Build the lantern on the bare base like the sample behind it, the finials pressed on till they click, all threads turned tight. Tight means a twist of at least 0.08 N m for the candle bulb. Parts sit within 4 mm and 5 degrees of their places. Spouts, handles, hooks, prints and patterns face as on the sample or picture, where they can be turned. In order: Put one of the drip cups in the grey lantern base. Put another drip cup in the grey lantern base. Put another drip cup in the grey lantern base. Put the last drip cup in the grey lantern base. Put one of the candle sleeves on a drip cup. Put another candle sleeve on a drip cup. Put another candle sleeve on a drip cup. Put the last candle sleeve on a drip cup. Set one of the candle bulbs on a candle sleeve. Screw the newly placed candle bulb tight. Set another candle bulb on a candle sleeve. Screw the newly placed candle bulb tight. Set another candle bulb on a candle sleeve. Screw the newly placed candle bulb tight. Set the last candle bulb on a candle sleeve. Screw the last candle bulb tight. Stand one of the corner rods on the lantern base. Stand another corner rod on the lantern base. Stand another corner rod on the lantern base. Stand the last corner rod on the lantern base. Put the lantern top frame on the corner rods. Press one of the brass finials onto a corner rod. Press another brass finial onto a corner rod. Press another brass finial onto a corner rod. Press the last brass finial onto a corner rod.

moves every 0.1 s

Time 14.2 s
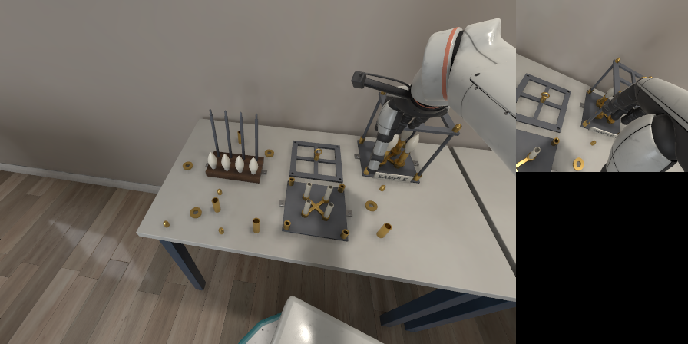C549 R578599361501600500545500589136t521485675i530648677m506649678r482650673l460647646e547533228 E527549

R500499499
Ri499500500m500498500
Ri497500500m500473498r500485502l500497502
R501500500i494500500m501437479r501441491l502469509
Ri493500499m502423446r502417458l509424494
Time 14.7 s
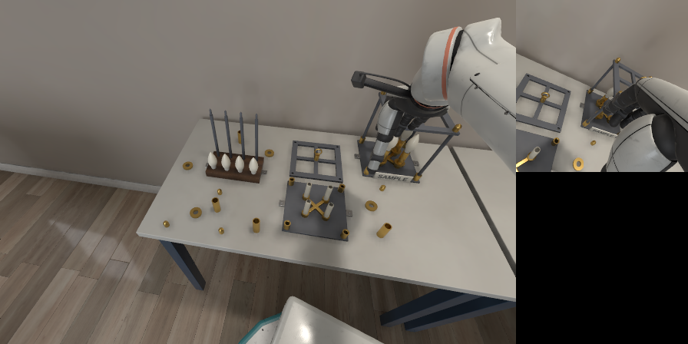C549 R578599361501600500545500589134t521485675i528648677m506631677r482639674l460644647e547533228 E527549

Rm503446439r503430425l510414454
Rm502478457r502469435l506446436
Rm501495484l501487452
Rm500499491r501500491l499502479
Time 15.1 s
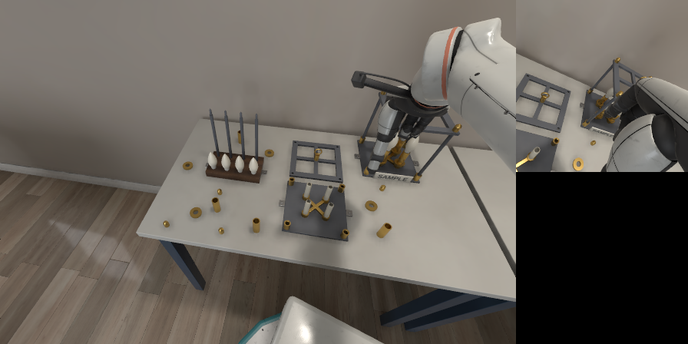C549 R578599361501600500545500589097t521484675i522643678m509562612r485557597l469554593e547533228 E527549

Rm500500494r501500497l501500495
R500502499l501500497
R500509499l501500497e500509500
R501518499e500518500
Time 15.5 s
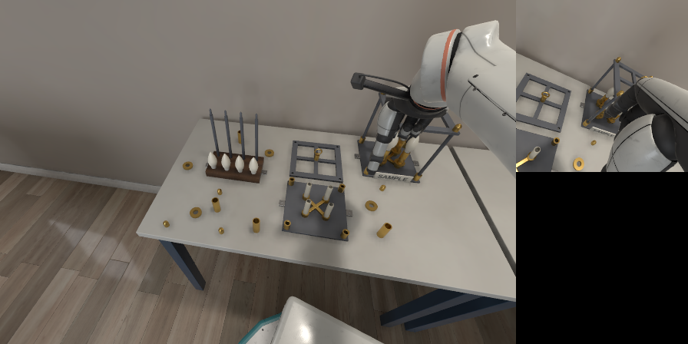C549 R578600361501600500545500589097t521484675i522643678m509562606r486557594l469555586e547533228 E527549

R501524499l501501498e500522500
R500524500e500521500
R500522499e500521500
R500520499e500521500
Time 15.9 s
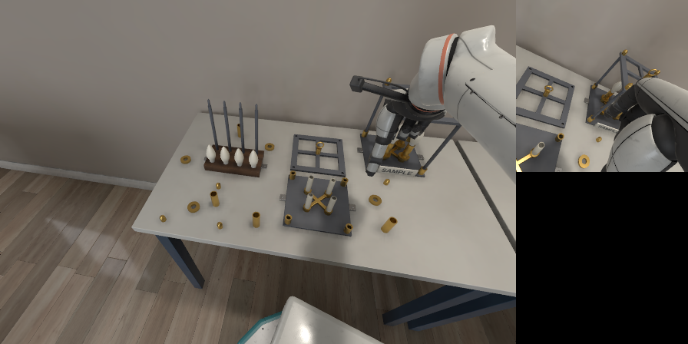C549 R578601361501600500545500589097t521484675i522643678m509562606r486557594l470556584e547533228 E527549

R501515499e500520500
R501509500e500516500
hold
R500499499
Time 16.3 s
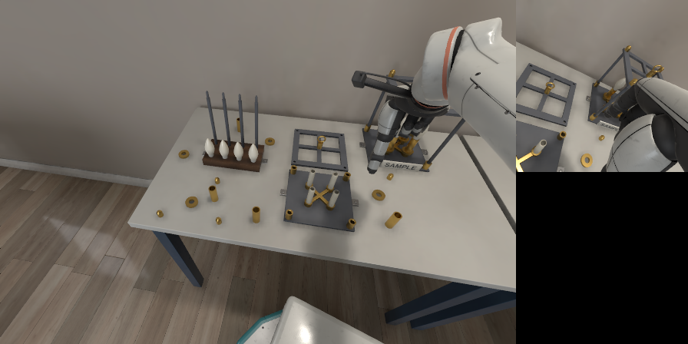C549 R578599361501600500545500589097t521484675i522643678m509562606r486557594l470556584e547533228 E527549

hold
hold
R509510501500498500500t500501500i500501500
R517519502500496500500t500506501i500495500
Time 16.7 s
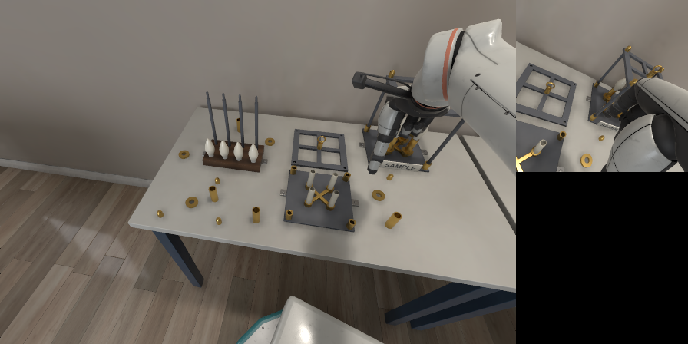C549 R578600361501600500544500590097t521484675i522643678m509562606r486557594l470556584e547533229 E527549

R520525503501494501500t500511501i500490500
R520525504501493501500t500515501i500488500
R520527505501492500500t500513501i500489500
R520527506502491500500t499513500i499488500
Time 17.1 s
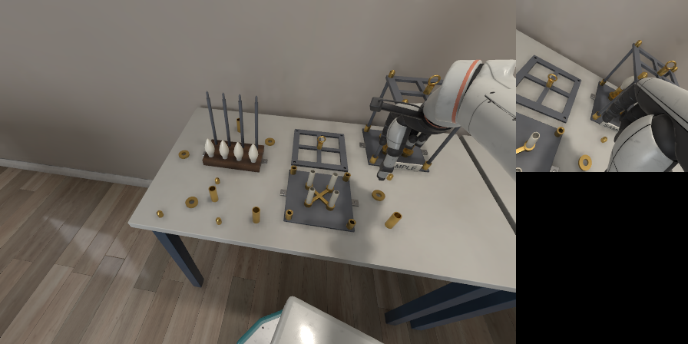C549 R587612363500600500534500594074t522500677i522630678m509562606r486557594l470556584e547532234 E527549

R520527505502491501500t500512500i500489500
R521525505502491501500t500510500i500489500
R522525506501490500500t500510500i500489495
R522524506501489500500t500509498i500488488
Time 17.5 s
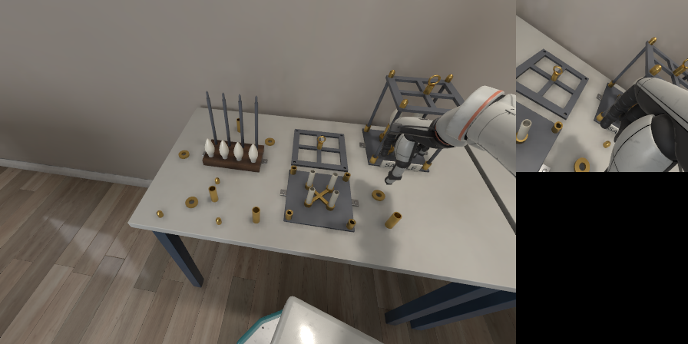C549 R596624366499600501520499598053t521514677i522614677m509562606r486557594l470556584e550531244 E527549

R521525505502489501500t500509495i501488481
R519526503502490501500t500509489i500496491
R517528502501490501500t501509484i501498493
R514529502501490501500t500505489
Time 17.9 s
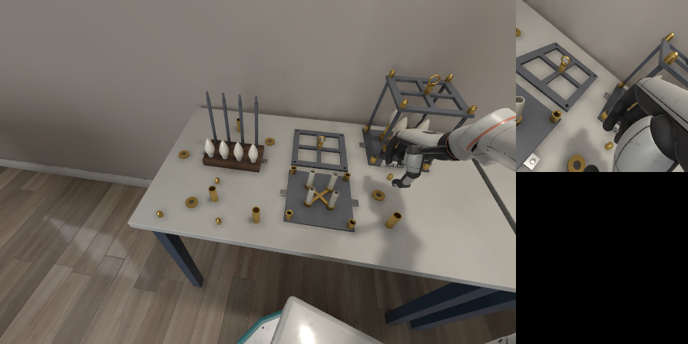C549 R604635368497600502503499600035t522527666i522604662m509562606r486557594l470556584e558532255 E527549

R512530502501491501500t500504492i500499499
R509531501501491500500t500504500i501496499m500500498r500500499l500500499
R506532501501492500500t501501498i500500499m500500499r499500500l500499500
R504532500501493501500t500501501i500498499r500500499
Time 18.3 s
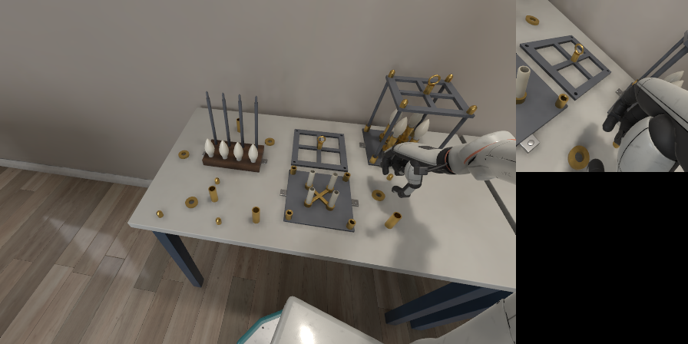C549 R608649369495600502489498599028t522532660i523600659m509562605r486557593l470556584e566535264 E527549

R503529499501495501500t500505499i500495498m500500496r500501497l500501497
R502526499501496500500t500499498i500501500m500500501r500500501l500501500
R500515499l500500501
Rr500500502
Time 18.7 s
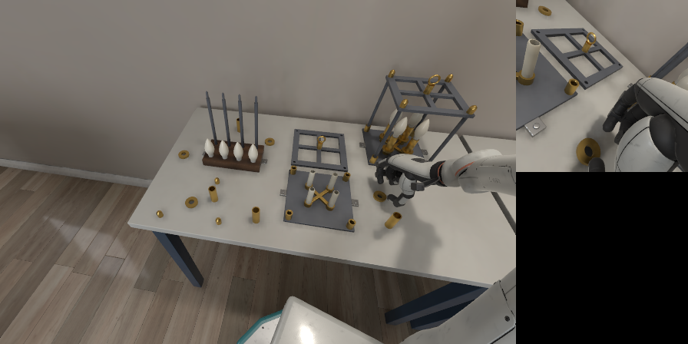C549 R609660369494600502483497599027t522533658i523600658m509562604r486557593l470556583e571538270 E527549

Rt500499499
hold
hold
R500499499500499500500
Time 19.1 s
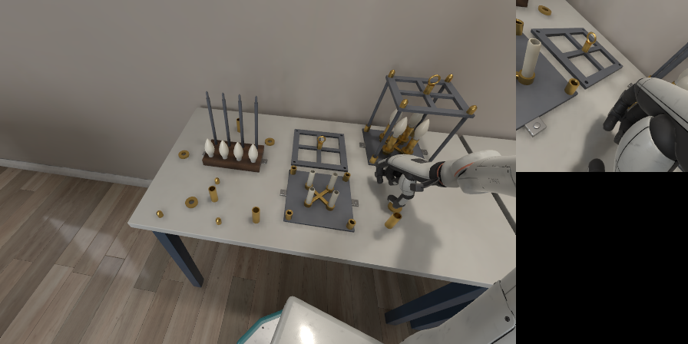C549 R609660369495600502483497599030t523531656i523602658m509562606r486557594l469555584e571538270 E527549

hold
hold
R503491495500501500500
R508480489500503500500
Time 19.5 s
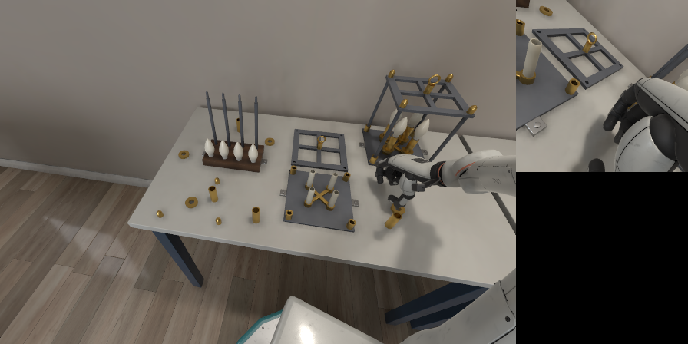C549 R610659368494600502483497598030t523531656i523602658m509562606r486557594l469555584e571537269 E527549

R518481477501508500500
R526492466500513500500
R525506467500512500500
R516517479500507500500
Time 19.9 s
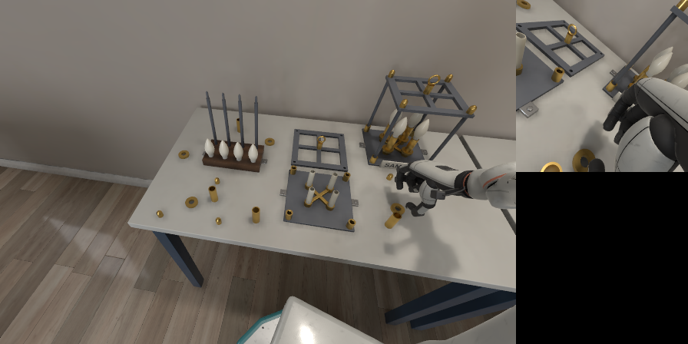C549 R619655357495600504498496600030t523531656i523602658m509562606r486557594l469555584e568535261 E527549

R507517490
R502508497
hold
hold
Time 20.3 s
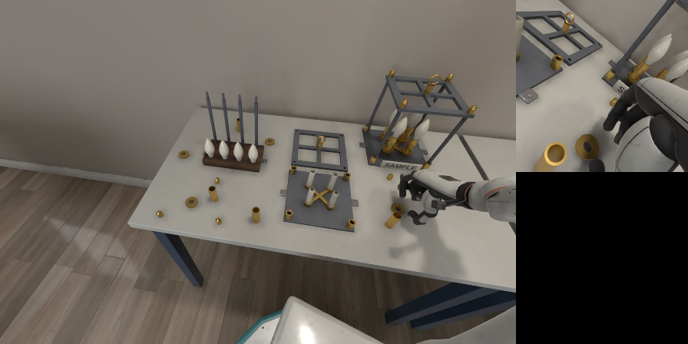C549 R621660355495600504500496600030t523531656i523602658m509562606r486557594l469555584e570535262 E527549

hold
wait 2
R500499498
hold
hold
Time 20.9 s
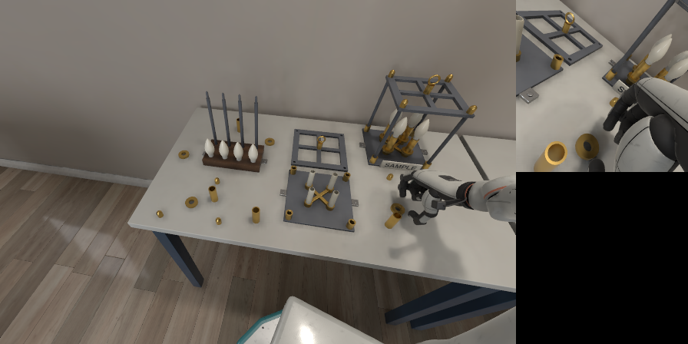C549 R621659354495600504500496600030t523531656i523602658m509562606r486557594l469555584e569535262 E527549

R499499500
hold
R498502500
R495510503
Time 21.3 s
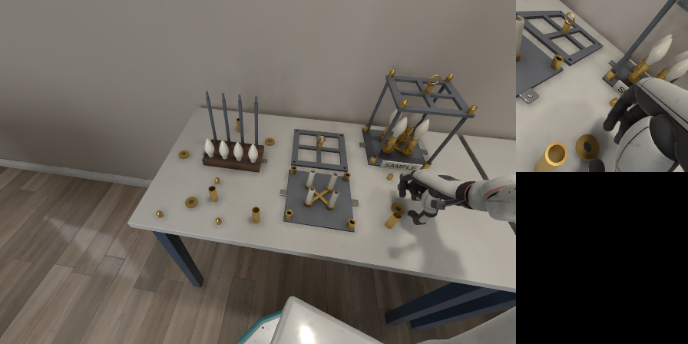C549 R621659354495600504500496600030t523531656i523602658m509562606r486557594l469555584e569535262 E527549

R492518505
R495521503
R498519500
R499510499
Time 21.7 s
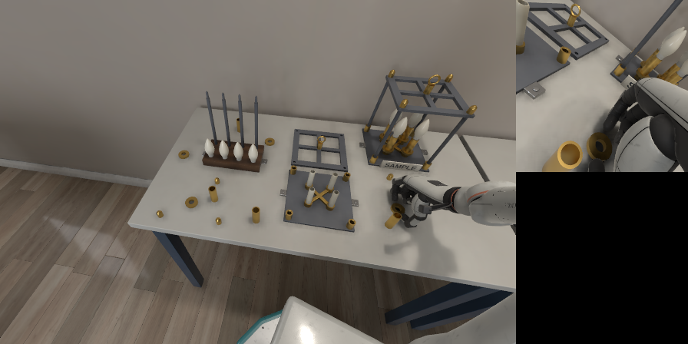C549 R618668356495600503500497600030t523531656i523602658m509562606r486557594l469555584e573537266 E527549

hold
hold
R500502499t501504499i500496498
R500503499t501505499i501495498
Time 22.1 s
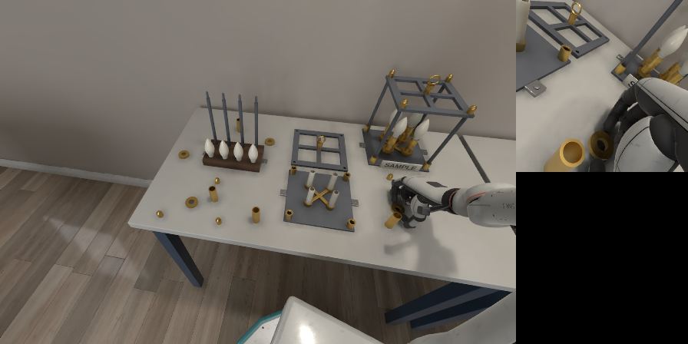C549 R619669356495600503500497600027t523533655i523600657m509562606r486557594l469555584e573537266 E527549

hold
Rt501506501i501495500
R499501500t501505501i500495500
Ri500495500
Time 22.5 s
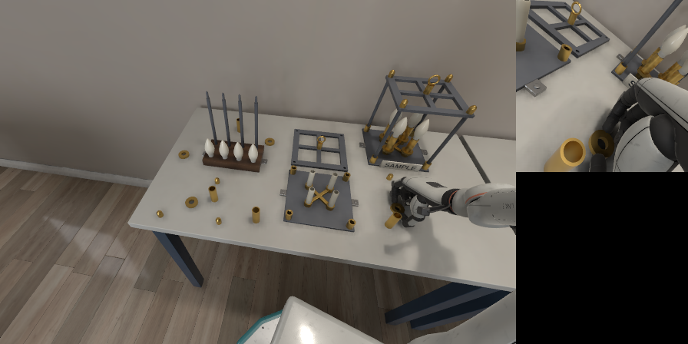C549 R618669356495600503500497600021t523537654i524596657m509562606r486557594l469555584e573537266 E527549

Rt501500500i500498499m500500499
Rt501503499i501496498m500500496r500501497l501501497
Rt501506498i501493497m500499495r500500496l501501496
Rm500500495r500500496
Rt501507499i501493498m500500495r500500496l501501496
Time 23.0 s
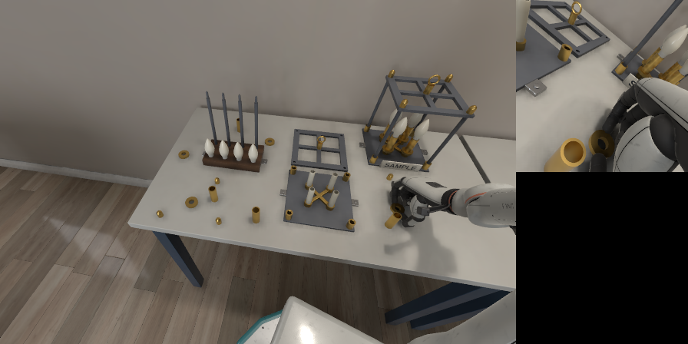C549 R618669356495600503500497600019t523537654i524594656m509562600r486557590l470556581e573537266 E527549

Ri501493498m500500496r500500496
R500499500m500500496r500500496l501501497
R500493500m500500496r499501496l500501497
R498484500500499500500t501507498m501500496r499501496l500501497
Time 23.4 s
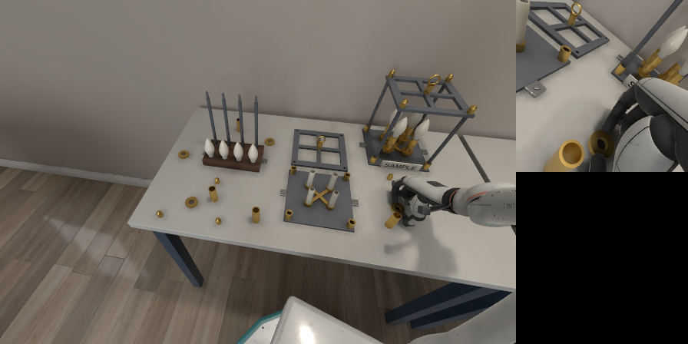C549 R618668356495600503500497600019t524537654i524594656m509562595r486557585l470558577e572537266 E527549

R494470502500496500500t501508498m501500496r500501496l500501497
R486461505500492500500m500501496r500501497l500501497
R474456511500487501500
R462456516499483502500m500502498r499502498
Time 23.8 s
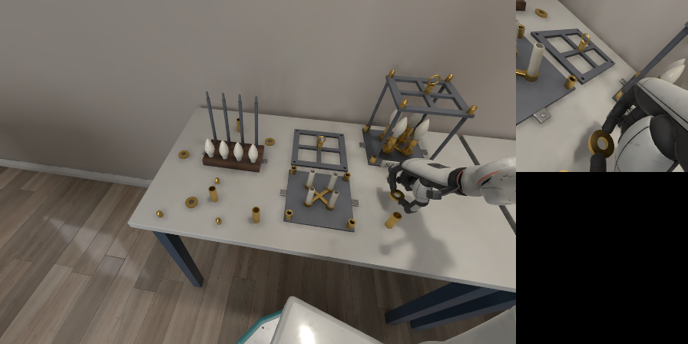C549 R610651360494600503485497599020t524538655i524594656m509563590r486559581l469559573e566534261 E527549

R454460518499480502500
R449465519499478502500
R445473519499478503500r500502499
R443482520499479503500
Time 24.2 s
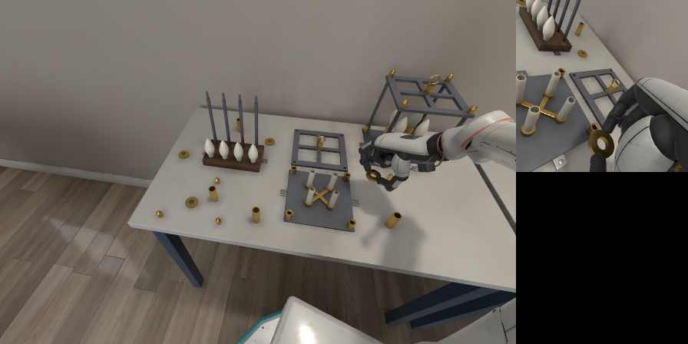C549 R591638367493600499458498591020t524538655i524594656m509564589r486560580l469559573e562534261 E527549

R443496519499481503500
R446506517500484503500
R458514512500489503500
R473515507500493502500
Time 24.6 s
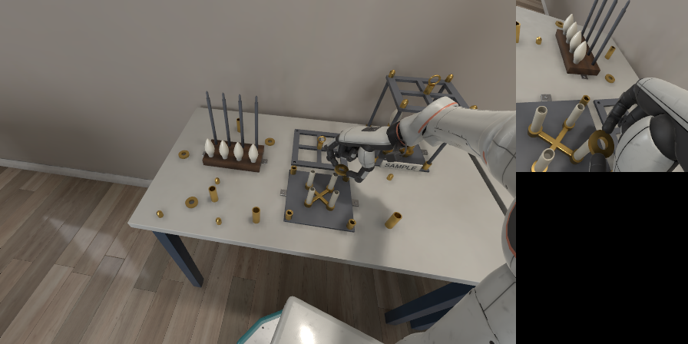C549 R569640374492600496438498579020t524538655i524594656m509564589r486561580l469559573e561535268 E527549

R488510503
hold
R500499499501500501500
hold
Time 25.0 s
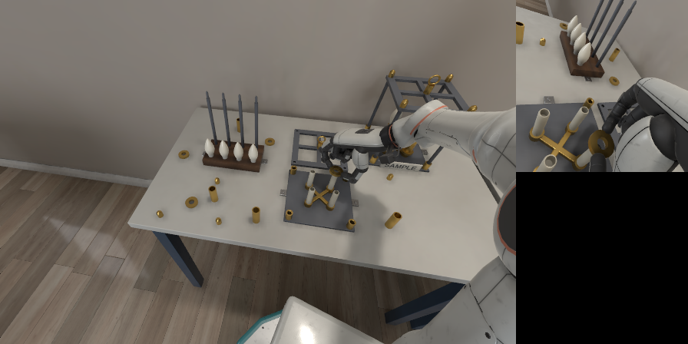C549 R565643375491599496436497577020t524538655i524594656m509564589r486561580l469559573e562536270 E527549

R501500499
R501502498500500501500
R501505498
R501506498499500501500
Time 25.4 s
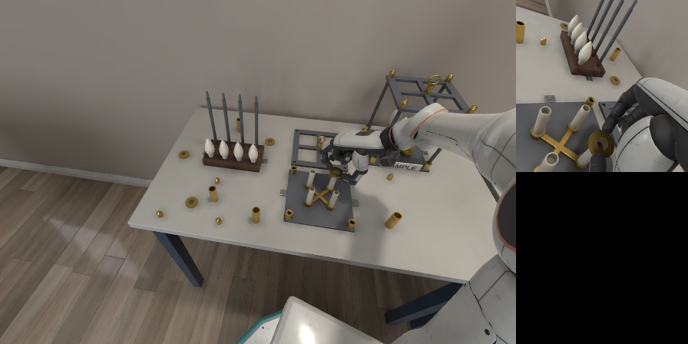C549 R566645375490599495436497577020t524538655i524594656m509564589r486561580l469559573e562536271 E527549

R501506499
R500507499
R500509499
R500515499
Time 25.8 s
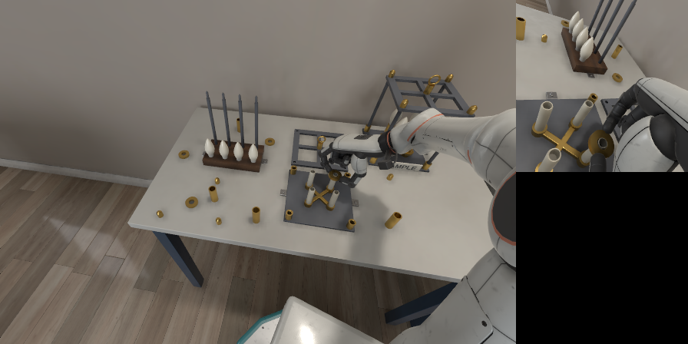C549 R566649375489599495436497577020t524538655i524594656m509564589r486561580l469559573e563537273 E527549

R500520499
R500523499
R500523499
R500521499
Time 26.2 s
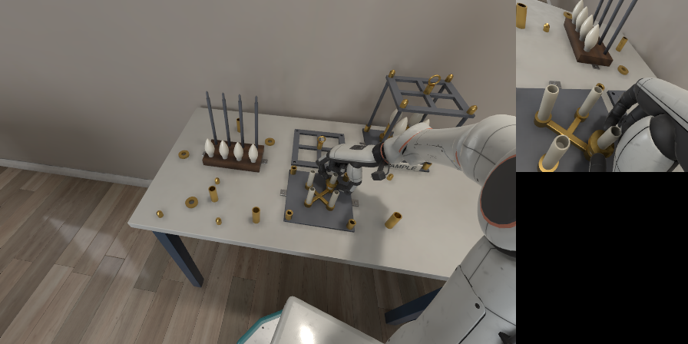C549 R566659375489599494436497577020t524538655i524594656m509564589r486561580l469559573e565539277 E527549

R500518499
R500509499
hold
hold
